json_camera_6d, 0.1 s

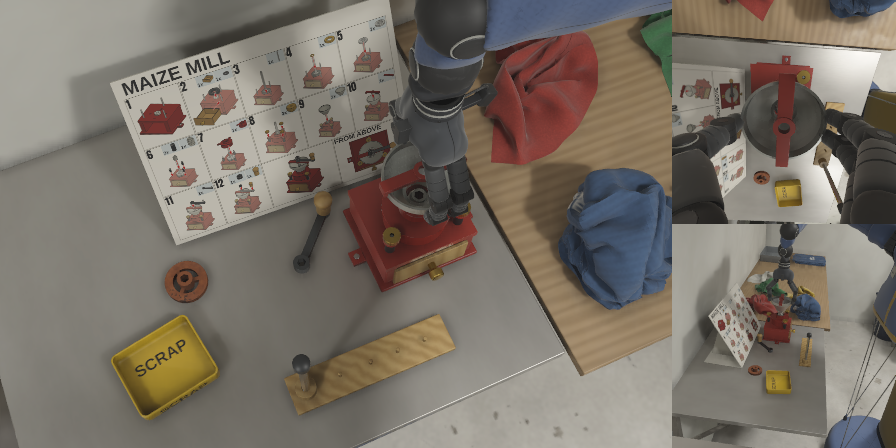R 119 -71 1101, 0 40 91, 40 84 -37, 103, tips 0 -65 177, 15 61 178, -15 61 178. Base. Camera 1213, -1 -40 -92
{"arm": {"position": [0.119, -0.071, 1.101], "rotation": [0.916, -0.368, 0.160, 0.401, 0.838, -0.371], "gripper": 0.103, "thumb": [0.000, -0.065, 0.177], "index": [0.015, 0.061, 0.178], "middle": [-0.015, 0.061, 0.178]}, "base": [0.000, 0.000, 0.000]}

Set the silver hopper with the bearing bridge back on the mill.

{"arm": {"position": [0.119, -0.069, 1.105], "rotation": [0.916, -0.368, 0.160, 0.401, 0.838, -0.370], "gripper": 0.088, "thumb": [0.000, -0.039, 0.176], "index": [0.015, 0.042, 0.178], "middle": [-0.015, 0.041, 0.178]}, "base": [0.000, 0.000, 0.000]}
